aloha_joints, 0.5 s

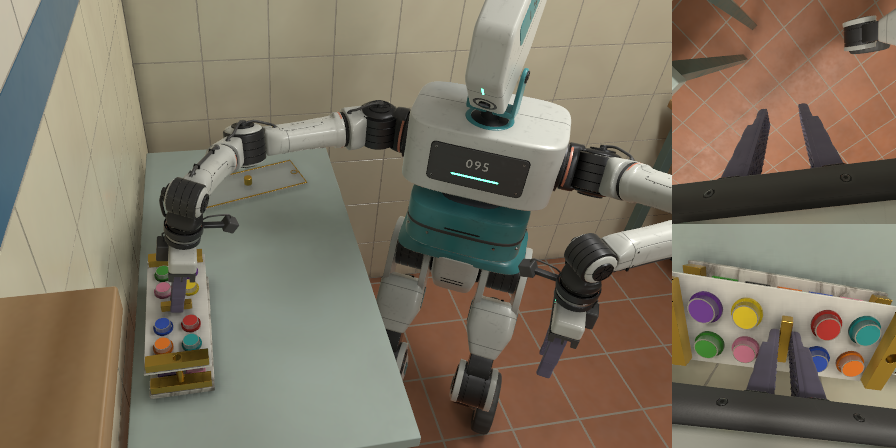R joints 89 55 -73 66 73 -101 67, 557 -491 100, 8 -15 -98, 86 51 0, 14. L joints 118 44 -110 103 -71 86 -37, 450 210 113, 0 0 -100, -100 3 0, 38. Torso joints 277. Base. Camera 1256 33 1014, -73 -22 -64, -32 94 5
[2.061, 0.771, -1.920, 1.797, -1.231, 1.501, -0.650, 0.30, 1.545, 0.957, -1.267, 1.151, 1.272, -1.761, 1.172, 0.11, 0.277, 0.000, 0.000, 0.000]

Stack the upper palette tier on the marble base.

[2.061, 0.772, -1.920, 1.799, -1.231, 1.501, -0.649, 0.30, 1.531, 0.969, -1.261, 1.172, 1.274, -1.750, 1.190, 0.00, 0.277, 0.000, 0.000, 0.000]
